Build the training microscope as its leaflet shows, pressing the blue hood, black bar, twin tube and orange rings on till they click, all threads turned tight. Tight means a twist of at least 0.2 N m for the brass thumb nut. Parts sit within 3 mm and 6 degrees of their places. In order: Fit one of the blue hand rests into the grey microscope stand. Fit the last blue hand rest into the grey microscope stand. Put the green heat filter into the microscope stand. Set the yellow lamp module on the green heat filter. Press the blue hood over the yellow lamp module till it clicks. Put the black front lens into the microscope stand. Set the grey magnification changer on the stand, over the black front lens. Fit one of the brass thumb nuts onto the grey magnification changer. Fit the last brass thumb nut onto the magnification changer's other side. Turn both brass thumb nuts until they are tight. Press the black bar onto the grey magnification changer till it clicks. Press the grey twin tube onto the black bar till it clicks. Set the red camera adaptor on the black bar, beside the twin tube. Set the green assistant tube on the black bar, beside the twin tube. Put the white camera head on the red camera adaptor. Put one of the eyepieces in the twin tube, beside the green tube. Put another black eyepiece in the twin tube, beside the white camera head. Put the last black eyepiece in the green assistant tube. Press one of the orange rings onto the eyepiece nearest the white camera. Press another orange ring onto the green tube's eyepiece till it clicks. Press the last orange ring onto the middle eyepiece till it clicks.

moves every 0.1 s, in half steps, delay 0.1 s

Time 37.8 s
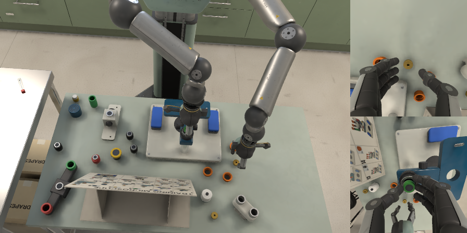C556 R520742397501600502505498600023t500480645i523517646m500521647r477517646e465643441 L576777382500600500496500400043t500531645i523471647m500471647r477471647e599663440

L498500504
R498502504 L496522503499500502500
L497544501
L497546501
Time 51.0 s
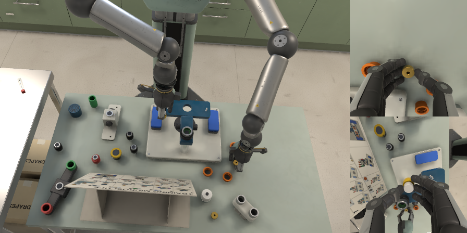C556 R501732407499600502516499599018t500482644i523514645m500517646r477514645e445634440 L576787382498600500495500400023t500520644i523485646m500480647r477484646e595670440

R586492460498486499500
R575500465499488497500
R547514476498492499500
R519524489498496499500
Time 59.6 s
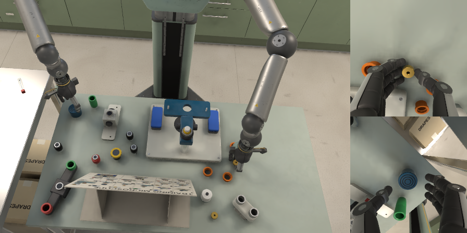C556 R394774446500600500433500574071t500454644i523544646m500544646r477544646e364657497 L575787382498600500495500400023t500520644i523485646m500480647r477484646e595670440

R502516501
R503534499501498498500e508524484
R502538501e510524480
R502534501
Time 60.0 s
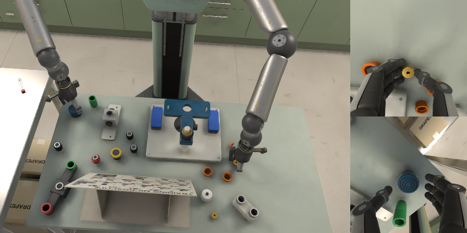C556 R394780445501600501432500573071t500454644i523544646m500544646r477544646e365660495 L575787382498600500495500400023t500520644i523485646m500480647r477484646e595670440

R502526501
R501518503
R501510503
hold
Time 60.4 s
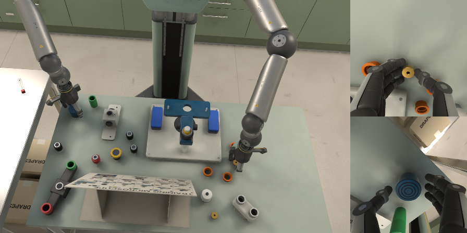C556 R394785445501600501432500573071t500454644i523544646m500544646r477544646e366662493 L575787382498600500495500400023t500520644i523485646m500480647r477484646e595670440

hold
Rt500502500i500498500m500498500r500498500
Rt500506500i500495500m500495500r500495500
Rt500509500i500491500m500491500r500491500
Rt500511500i500489500m500489500r500489500
Rt500512500i500489500m500489500r500489500
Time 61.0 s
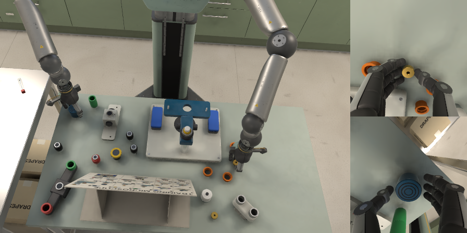C556 R394785445501600501432500573059t500460644i523538646m500537646r477538646e366662493 L575787382498600500495500400023t500520644i523485646m500480647r477484646e595670440

Rt500512500i500489500m500489500r500489500
Rt500500501i500501500m500499500r500501500
Rt500513497i500496499m500492498r500496499
Rt500528490i500489497m500483496r500489497
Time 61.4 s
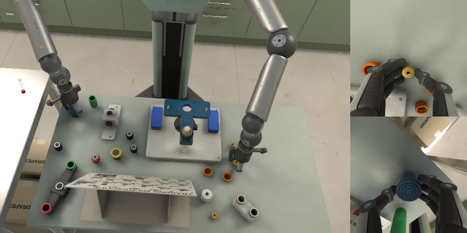C556 R394784445501600501432500573050t500466645i523529647m500533647r477529647e366662493 L575787382498600500495500400023t500520644i523485646m500480647r477484646e595670440

Rt500538483i500482494m500477493r500482494
Ri500484495m500473492r500486495
Rt500536484i500481495m500469491r500483495
L501498503
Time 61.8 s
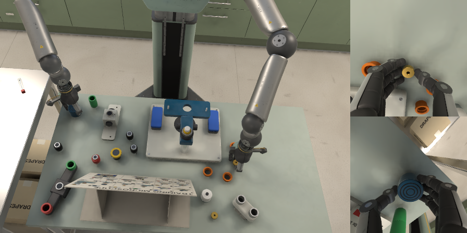C556 R394785445501600501432500573046t500471644i523526646m500534647r477525645e366662493 L575787382498600500495500400023t500520644i523485646m500480647r477484646e595670440

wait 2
R504466500500504500500
R512434499500506500500
R530416493500510500500
R553412483502514501500
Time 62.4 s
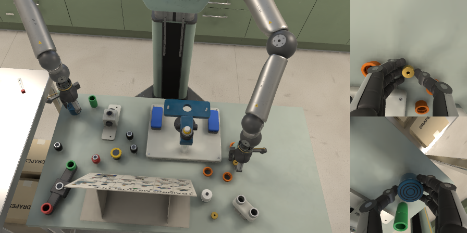C556 R396776445501600501435500576046t500471644i523526646m500534647r477525645e365658496 L575787382498600500495500400023t500520644i523485646m500480647r477484646e595670440

R570418476502516501500
R581426471502516501500
R586436470502516501500e530476434
R591440469500518500500e537474429
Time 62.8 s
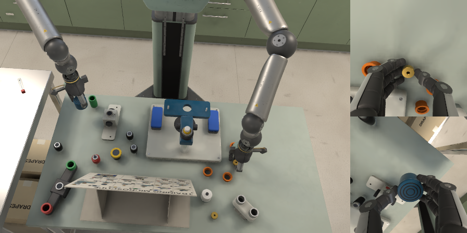C556 R411758439500600501444499583046t500471644i523526646m500534647r477525645e369654486 L575787382498600500495500400023t500520644i523485646m500480647r477484646e595670440

R591446469500516500500
R594450468500516500500e556472421
R596454467501516498500e566458419
R597456465501516498500e573450422
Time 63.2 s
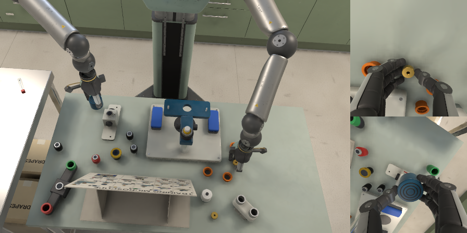C556 R432747431500600501455499590046t500471644i523526646m500534647r477525645e380647470 L575787382498600500495500400023t500520644i523485646m500480647r477484646e595670440

R596460467500516500500e577456429
R599462466500516500500e586454433
R601462467501516498500e590464439
R599464466500516500500e586478446
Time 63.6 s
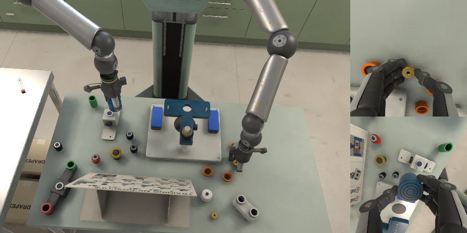C556 R453739422500600501467499594046t500471644i523526646m500534647r477525645e398637455 L575787382498600500495500400023t500520644i523485646m500480647r477484646e595670440

R599470466500516500500e593476452
R602472465501516498500e601470458
R600472464500516500500e600480464
R602474465498516499500e600494469
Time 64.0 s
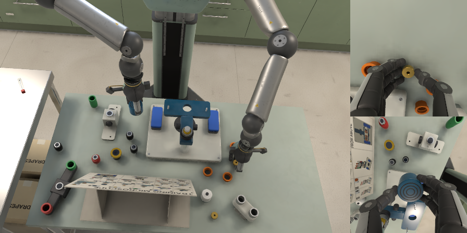C556 R475732414500600502479498598046t500471644i523526646m500534647r477525645e419631446 L575787382498600500495500400023t500520644i523485646m500480647r477484646e595670440

R602478465498516499500
R602482465501516498500e610496480
R599486466501516498500e617492488
R600490464498516499500e621502494
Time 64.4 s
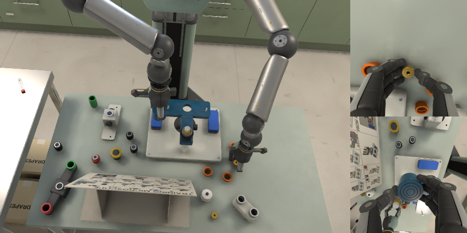C556 R498728405501600503492497600046t500471644i523526646m500534647r477525645e442630441 L576787382498600500495500400023t500520644i523485646m500480647r477484646e595670440

R594502466498514499500
R586516470498514499500
R558532482498510499500
R524542492498506499500
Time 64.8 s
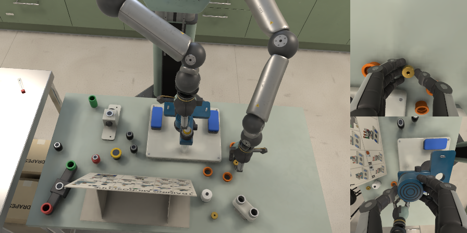C556 R519730398501600503502497600046t500471644i523526646m500534647r477525645e464636441 L576787382498600500495500400023t500520644i523485646m500480647r477484646e595670440

R504530497
R496512503
hold
R498498504
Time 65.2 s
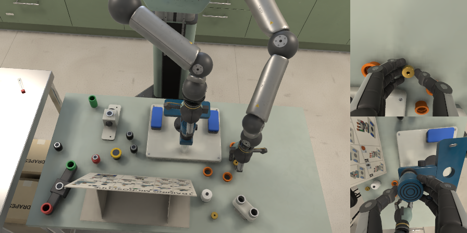C556 R520736397501600502504498600046t500471644i523526646m500534647r477525645e465639441 L575787382498600500495500400023t500520644i523485646m500480647r477484646e595670440

hold
hold
hold
hold
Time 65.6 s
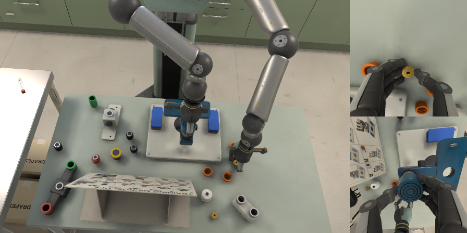C556 R520736397501600502504498600046t500471644i523526646m500534647r477525645e465639441 L576787382498600500495500400023t500520644i523485646m500480647r477484646e595670440

R494498504
R493498505
hold
R496498503
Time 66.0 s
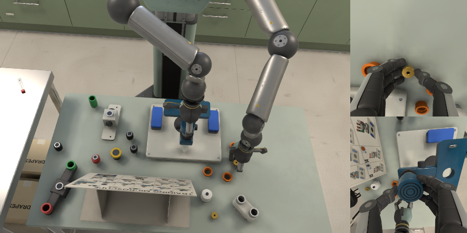C556 R520736397501600502504498600046t500471644i523526646m500534647r477525645e464639441 L576787382498600500495500400023t500520644i523485646m500480647r477484646e595670440

Rt500535485i500481494m500468490
hold
R498498504502500501500
R497504501504500502500
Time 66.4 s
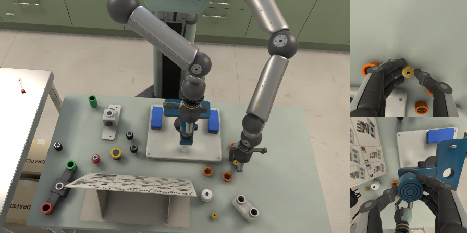C556 R520736397501600503504497600046t500471644i523526646m500534647r477525645e465639441 L576787382498600500495500400023t500520644i523485646m500480647r477484646e595670440

R498508499504500502500
R497508501
R498508504
R496508503
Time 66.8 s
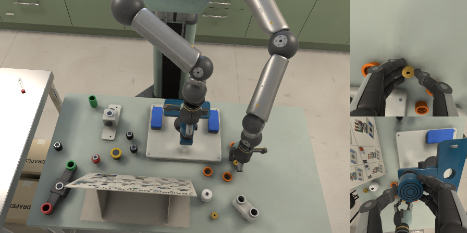C556 R520738396500600504504496600046t500471644i523526646m500534647r477525645e467641441 L576787382498600500495500400023t500520644i523485646m500480647r477484646e595670440

R496508503
R498506504
R498506504
R496504503
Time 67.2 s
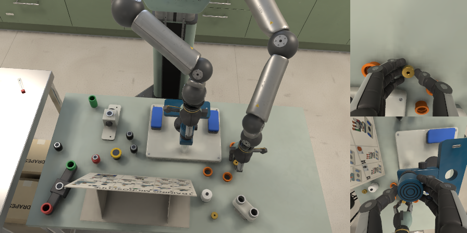C556 R520740396500600504504496600046t500471644i523526646m500534647r477525645e467642441 L576787382498600500495500400023t500520644i523485646m500480647r477484646e595670440

R496502503
hold
hold
hold
R496504503
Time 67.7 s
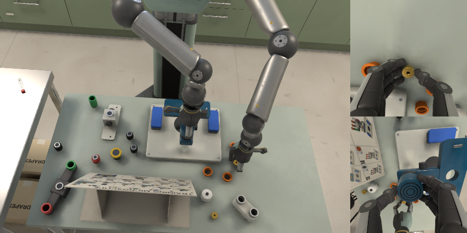C556 R520741396500600504504496600046t500471644i523526646m500534647r477525645e467642441 L576787382498600500495500400023t500520644i523485646m500480647r477484646e595670440

R496510503
R498514504
R496516503
R496522503
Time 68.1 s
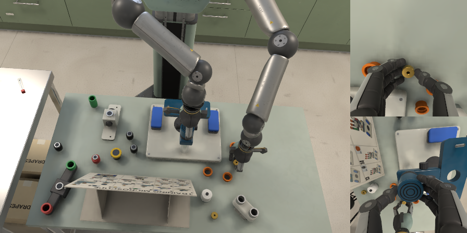C556 R520742396500600504504496600046t500471644i523525646m500534647r477525645e468643441 L576787382498600500495500400023t500520644i523485646m500480647r477484646e595670440

R496526503t500536483i500482494m500473493r500483495
R496526503
hold
hold
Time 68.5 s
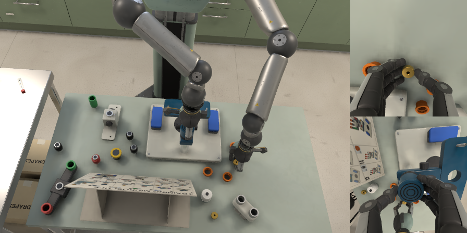C556 R520743396500600504504496600046t500472643i523526645m500535646r477525645e468644441 L576787382498600500495500400023t500520644i523485646m500480647r477484646e595670440

hold
R497516505
R497508505
R497500505
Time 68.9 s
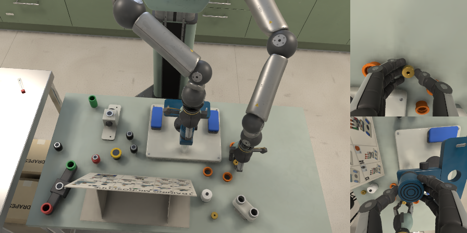C556 R520742396500600504504496600046t500472643i523526645m500535647r477526645e468644441 L576787382498600500495500400023t500520644i523485646m500480647r477484646e595670440

R497492505
R497492505
hold
hold
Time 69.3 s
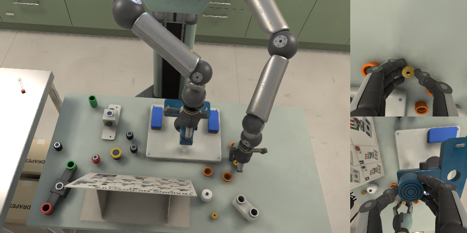C556 R520742396500600504504496600046t500472643i523526646m500535647r477526645e467643441 L576787382498600500495500400023t500520644i523485646m500480647r477484646e596670440

R497496505
R496498505t500528490i500486497m500478496r500486497
Rt500510497i500495499m500492499r500495499
Rt500499500i500501500m500501500r500501500
hold
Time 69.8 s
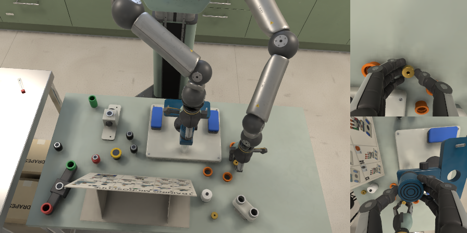C556 R520742396500600504504496600049t500470643i523527646m500536647r477526646e467643441 L576787382498600500495500400023t500520644i523485646m500480647r477484646e596670440

Ri500501500m500501500r500501500
R498500504t500501500i500501500m500501500r500501500
R498500504t500498500i500503500m500503500r500503500
Rt500493500i500510500m500507500r500510500
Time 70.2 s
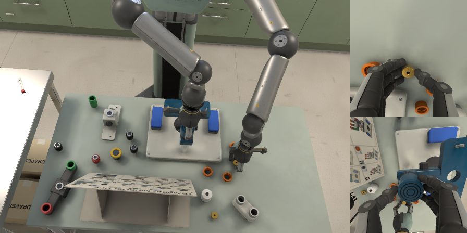C556 R520742396500600504504496600052t500469644i523529646m500538647r477529646e467643441 L576787382498600500495500400023t500520644i523485646m500480647r477484646e595670440

Rt500487501i500515500m500509500r500514500
Ri500511501m500506500
Rt500493501m500502500r500506501
Ri500501500m500499499
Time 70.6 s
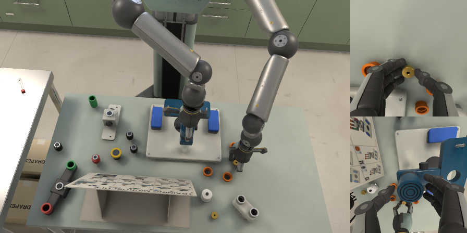C556 R520742396500600504504496600070t500457645i523542647m500545647r477541646e467643441 L576787382498600500495500400023t500520644i523485646m500480647r477484646e595670440

R496494503m500498500
R496472503m500498500
R494450504t500502500i500498500m500498500r500498500
R483448503t500501500i500499500m500499500r500500499
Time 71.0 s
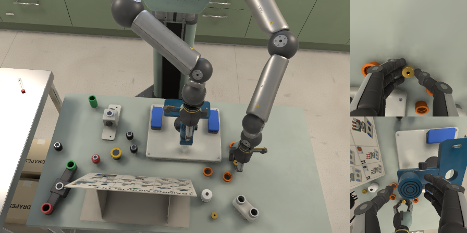C556 R519737396500600504504496600069t500457645i523541646m500543647r477542647e466640441 L576787382498600500495500400023t500520644i523485646m500480647r477484646e595670440

R464460500t500506500i500497500m500497500r500497500
R437484496t500501500i500499500m500499500r500499500
R414508494t500502500i500499500m500499500r500499500
R401524494498500499500t500499500m500498500
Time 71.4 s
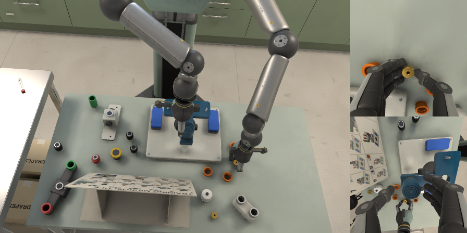C556 R507733395500600504504496600065t500460645i523540647m500542647r477540647e454636440 L576787382498600500495500400023t500520644i523485646m500480647r477484646e595670440

R403534493
R407540495e436514498
R411542495499500502500t500499500e444512501
R410544494
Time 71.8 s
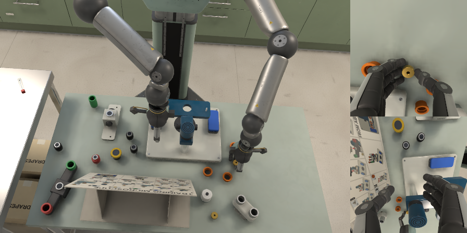C556 R486742393500600503504497600064t500459645i523540647m500540647r477540647e438638440 L575787382498600500495500400023t500520644i523485646m500480647r477484646e595670440

R410546494497502501500
R410548494
R411552495
R414554494
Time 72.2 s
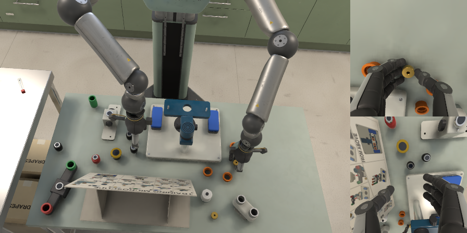C556 R467753392500600502505498600064t500459645i523540647m500540647r477540647e425644441 L575787382498600500495500400023t500520644i523485646m500480647r477484646e596670440

R416554495498500499500
R420554495497500501500e463546508
R428554496497500501500
R452548499
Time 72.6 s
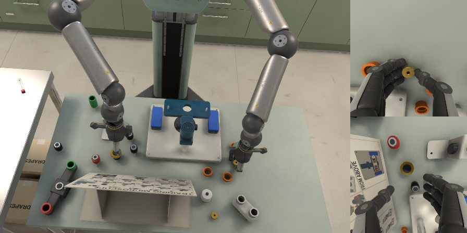C556 R450766390500600501505499600064t500459645i523540647m500540647r477540647e416652444 L575787382498600500495500400023t500520644i523485646m500480647r477484646e596670440

R476540499
R492524503
R498508504
R501500503
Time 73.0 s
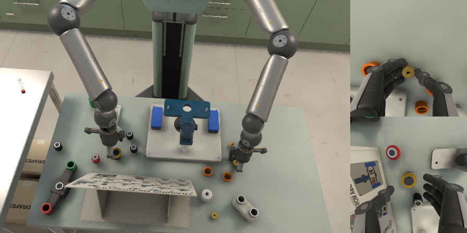C556 R447772390500600501505499600064t500459645i523540647m500540647r477540647e416656444 L575787382498600500495500400023t500520644i523485646m500480647r477484646e596670440

hold
hold
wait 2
R501498503
R504498502
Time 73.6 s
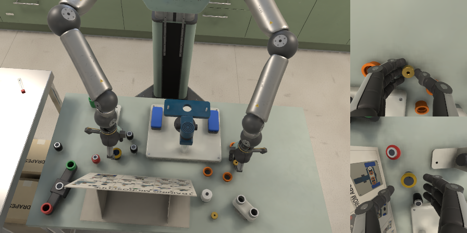C556 R447772390500600501505499600064t500459645i523540647m500540647r477540647e416656444 L575787382498600500495500400023t500520644i523485646m500480647r477484646e596670440

hold
hold
hold
R499514502
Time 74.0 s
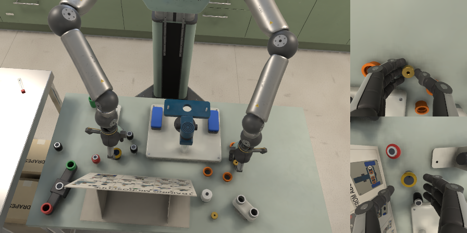C556 R447772390500600501505499600064t500459645i523540647m500540647r477540647e416656444 L575787382498600500495500400023t500520644i523485646m500480647r477484646e596670440

R500530500501498498500
R501538498
R501536498e515546501
R502530501e513540502
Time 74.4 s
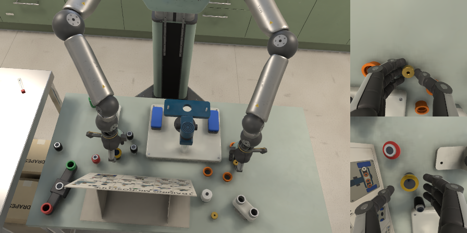C556 R448779389500600501504499600064t500459645i523540647m500540647r477540647e419663443 L576787382498600500495500400023t500520644i523485646m500480647r477484646e596670440

R498522504
R499508502
hold
hold
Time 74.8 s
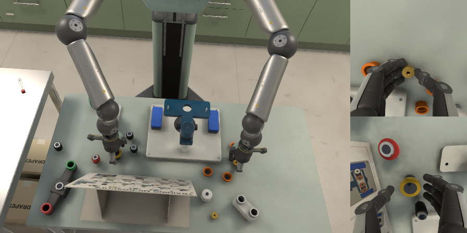C556 R447782389500600501504499600064t500459645i523540647m500540647r477540647e420665443 L575787382498600500495500400023t500520644i523485646m500480647r477484646e596670440

Rt500502500i500498500m500498500r500498500
Rt500505500i500495500m500495500r500495500
Rt500509500i500492500m500492500r500492500
Rt500511500i500490500m500490500r500489500
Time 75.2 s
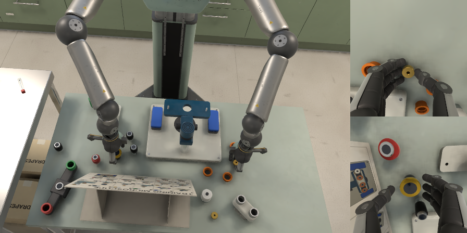C556 R447782389500600501504499600056t500463645i523535647m500536647r477536647e420665443 L575787382498600500495500400023t500520644i523485646m500480647r477484646e596670440

Rt500512500i500489500m500489500r500488500
Rt500511500i500489500m500500499r500489500
Rt500505499i500498500m500497500r500499500
Rt500511496i500497498m500492498r500498498
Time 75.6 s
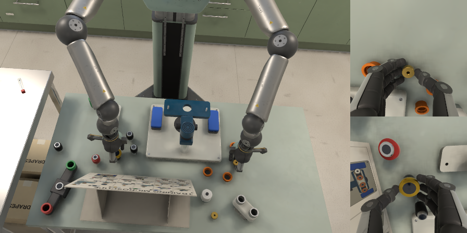C556 R447782389500600501504499600043t500472645i523524647m500533647r477524647e420665443 L575787382498600500495500400023t500520644i523485646m500480647r477484646e595670440

Rt500516494i500494498m500485497r500495498
Rt500517494i500493498m500484497r500493498
Rt500518494i500491498m500480495r500492498
Rt500518494m500479495
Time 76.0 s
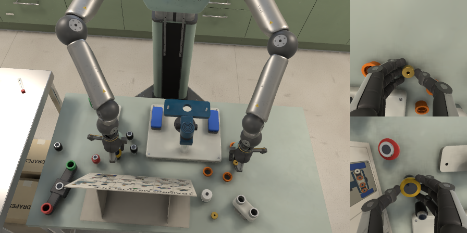C556 R447782389500600501504499600040t500474644i523522645m500532647r477521645e420665443 L575787382498600500495500400023t500520644i523485646m500480647r477484646e595670440

Rt500519494r500495499
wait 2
R500472504
R504442506
R517420511501500498500
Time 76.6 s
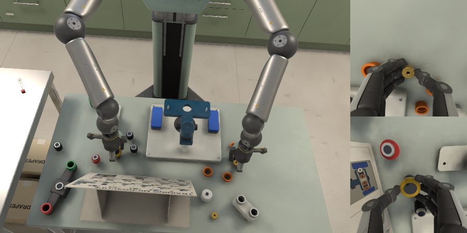C556 R448777390500600501504499600040t500474644i523522645m500532647r477521645e417661444 L575787382498600500495500400023t500520644i523485646m500480647r477484646e596670440

R531410519
R544412528
R555418533502500501500
R562428537
